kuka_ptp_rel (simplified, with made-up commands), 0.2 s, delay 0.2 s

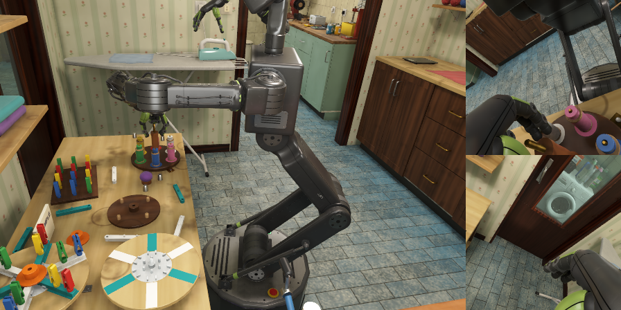R joints 45 111 4 114 114 -92 24, 287 -400 1208, 0 0 -100, 100 0 0, 96, tips 15 -12 123, 21 106 124, 4 106 125, -13 107 122, -28 104 102. L joints 92 19 -101 74 132 -85 -99, 433 39 895, 0 1 -100, 86 52 1, 39, tips 15 -20 124, 24 -74 125, 6 -74 125, -10 -40 66, -21 -39 59. Torso joints 371. Base. Camera 106 1141 1437, 2 -87 -49, -100 -6 5

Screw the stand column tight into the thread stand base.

R: PTP_REL {A1 0.23, A2 -0.14, A3 -0.24, A4 0.03, A5 -0.12, A6 -0.05, A7 -0.02}
L: PTP_REL {A1 3.61, A2 5.90, A3 -4.52, A4 10.89, A5 -6.39, A6 17.16, A7 23.64}
L: GRIP(39.4)
